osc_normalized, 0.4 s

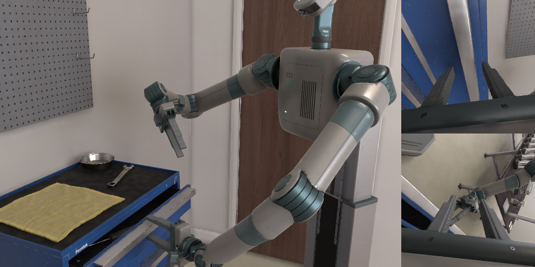R 485 -199 297, -5 73 -68, 15 68 72, 50. L 640 -109 76, 32 -95 0, 0 0 100, 60. Camera 1065 1019 727, -46 -85 -27, -88 47 0

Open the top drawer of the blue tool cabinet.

[0.048, 0.070, -0.076, -0.086, 0.017, 0.028, 0.22, 0.000, 0.006, 0.017, 0.000, 0.000, 0.000, 0.78]
